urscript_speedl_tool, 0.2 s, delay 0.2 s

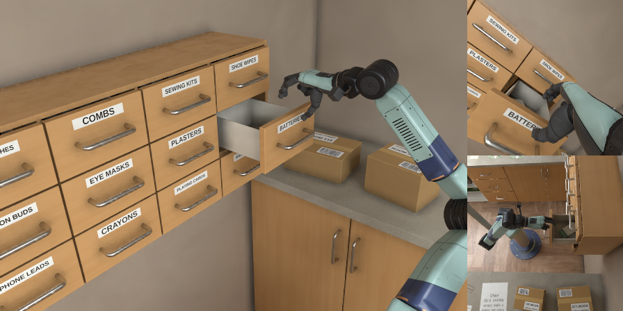R 140 429 1102, -43 82 38, -61 -58 55, 67, tips 15 6 124, 24 88 125, 6 88 125, -10 40 66, -22 40 60. Camera 1785, -2 46 89, 100 4 0

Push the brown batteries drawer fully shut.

speedl(in_tool([0.010, -0.117, 0.080, -0.34, -0.03, -0.01]), a=5)
rq_move(75)
set_thumb([0.000, 0.000, 0.000])
set_index([0.000, 0.000, 0.000])
set_middle([0.000, 0.000, 0.000])
set_ring([0.000, 0.000, 0.000])
set_little([0.000, 0.000, 0.000])
